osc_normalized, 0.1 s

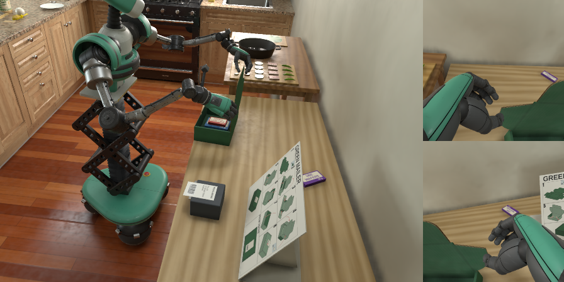R 620 -237 248, 21 68 -71, 96 -29 1, 26, tips 15 27 125, 21 67 125, 4 68 125, -13 68 122, -28 70 109. L 635 188 248, 16 -69 -71, -97 -22 -1, 26, tips 15 -27 124, 21 -68 125, 4 -67 125, -13 -67 122, -27 -71 110. Base. Camera 742 -1461 935, -12 81 -57, 98 18 5

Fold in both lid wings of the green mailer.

[0.019, 0.034, -0.038, 0.000, 0.000, -0.013, 0.63, 0.000, 0.016, 0.000, 0.000, 0.000, 0.000, 0.000, 0.008, 0.001, 0.000, -0.026, 0.001, -0.001, -0.027, 0.000, 0.016, -0.031, -0.030, 0.000, 0.000, 0.000, 0.69, 0.006, -0.099, -0.025, 0.000, 0.061, -0.012, 0.000, 0.043, -0.012, 0.000, 0.018, 0.000, 0.000, 0.017, -0.006, 0.000, 0.000, 0.000]
